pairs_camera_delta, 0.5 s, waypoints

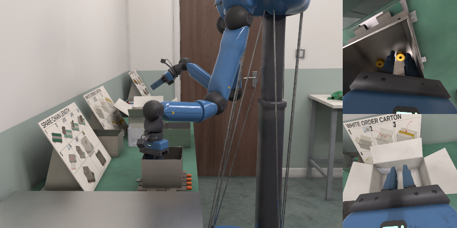R -103 -155 2049, -81 58 6, -7 -20 98, 19. L -60 208 1275, 1 98 20, -81 -11 58, 29. Base. Camera 512, -1 -98 -19

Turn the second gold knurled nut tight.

R: position x=-1 y=+0 z=+1 rotation rx=+0.1 ry=+0.0 rz=-0.1 | L: position x=-2 y=-1 z=+1 rotation rx=-1.0 ry=-34.9 rz=-6.8 grip=+1 | base forward=+0 left=+0 turn_left=+0.0
